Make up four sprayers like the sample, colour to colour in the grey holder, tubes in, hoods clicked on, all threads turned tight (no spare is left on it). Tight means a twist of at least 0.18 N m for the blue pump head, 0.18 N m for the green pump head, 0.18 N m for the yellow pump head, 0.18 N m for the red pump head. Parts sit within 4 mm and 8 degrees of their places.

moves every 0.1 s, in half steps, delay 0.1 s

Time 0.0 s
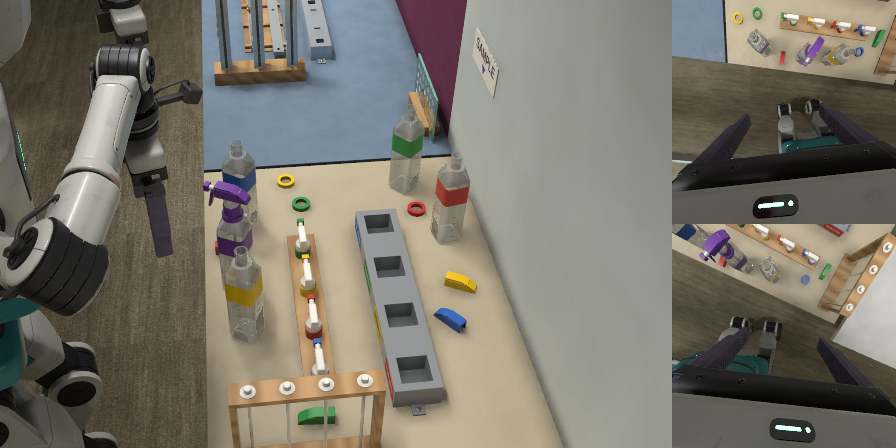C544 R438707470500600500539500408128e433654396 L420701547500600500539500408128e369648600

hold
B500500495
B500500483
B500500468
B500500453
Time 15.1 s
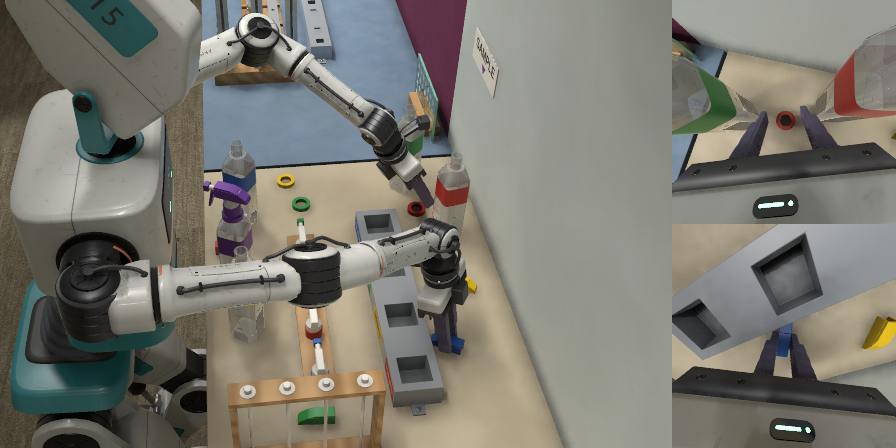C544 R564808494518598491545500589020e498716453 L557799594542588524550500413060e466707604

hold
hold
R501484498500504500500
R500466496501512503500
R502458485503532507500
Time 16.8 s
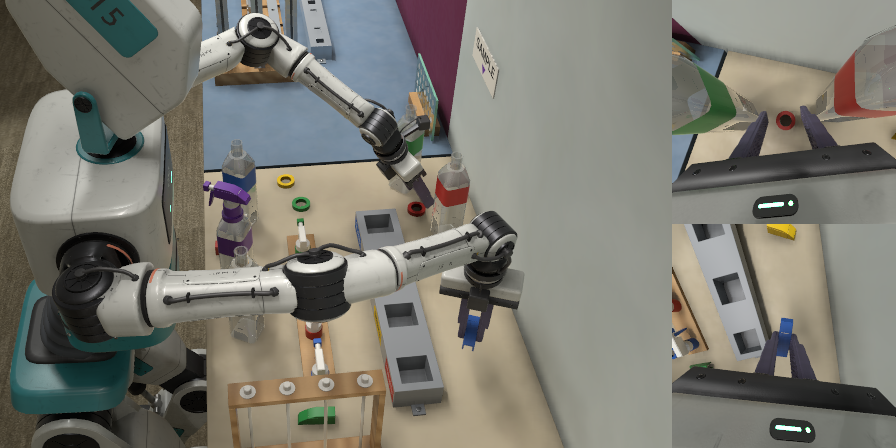C544 R569777476504599511595500469020e501701434 L557799594542588524550500413060e466707604

R508458472513566494500e486454439
R503464473510564495500e481452448
R493472474505566496500e481456459
R481482478501566498500
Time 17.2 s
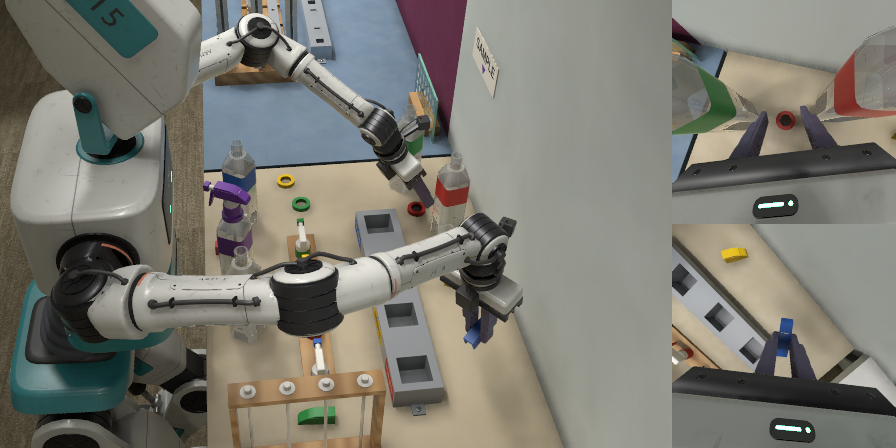C544 R570769470516598514568500427020e498692420 L557799594542588524550500413060e466707604

R468490482500566500500e485470474
R456498487500566504500e488478481
R444506491499566509500e492490486
R434516496499566513500
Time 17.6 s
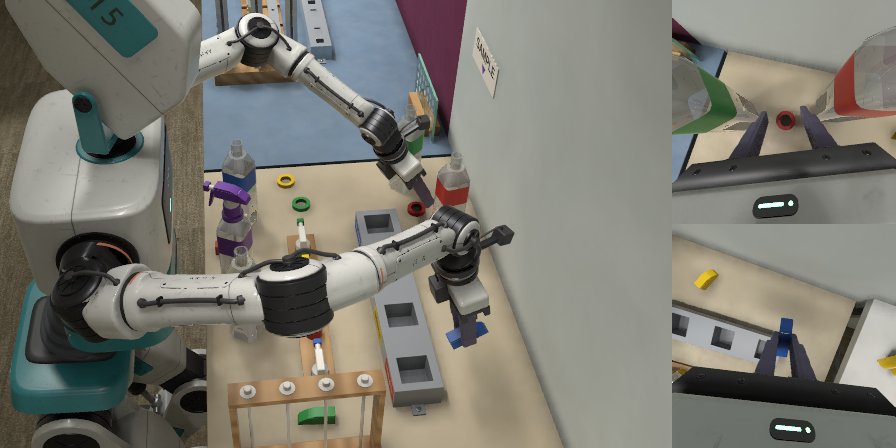C544 R562767466520598505523500403020e494684414 L557799594542588524550500413060e466707604

R423524501499566516500
R416528506501566517500e495496492
R413528507504566517500e498506485
R415530508507566516500
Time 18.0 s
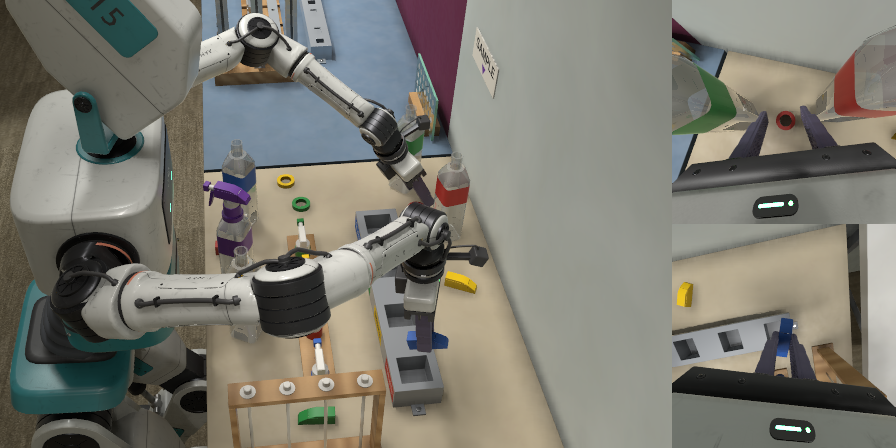C544 R544772466509600498473500404020e493683413 L557799594542588524550500413060e466707604

R414530509507564516500
R415528510509564515500
R417528512513566513500
R417528512514566511500e486516455
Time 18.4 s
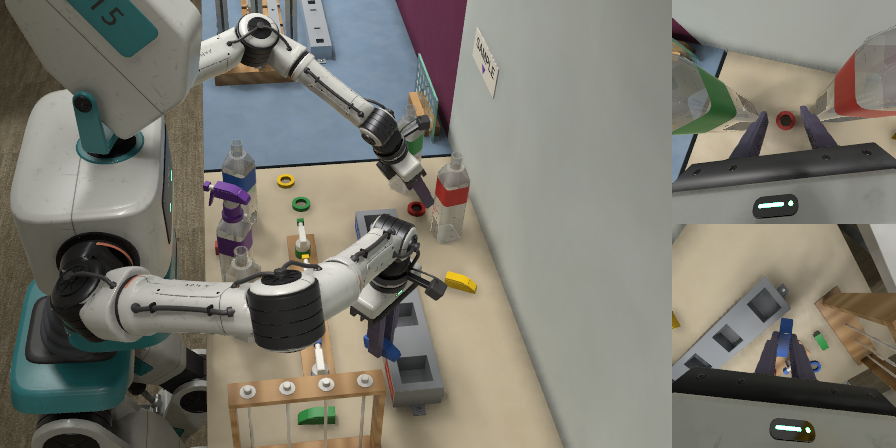C544 R525779468498600502430500428020e492684408 L557799594542588524550500413060e466707604

R418526514512564510500e486516455
R422526515514564509500e482506460
R429526512515560507500e481498467
R447522509511542505500e487502475
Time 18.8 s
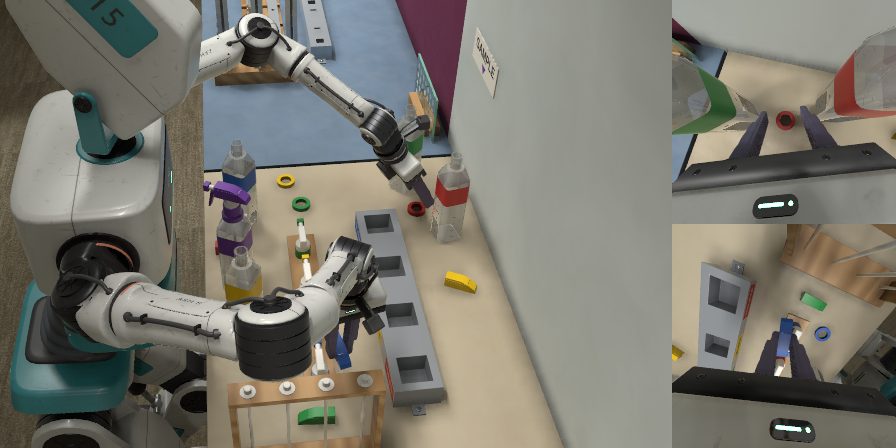C544 R508785471496599514405500470020e488686399 L557799594542588524550500413060e466707604

R468518506508524503500
R487512501503512502500
hold
R500500500
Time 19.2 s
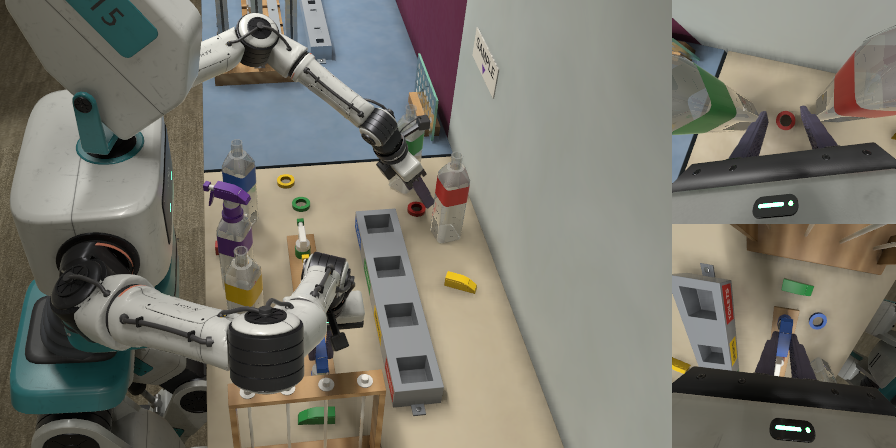C544 R502788472497598520401500487020e487686395 L557799594542588524550500413060e466707604

hold
R500500500
R501502498
R501506498
R500506500
R500506500501502498500e500512496
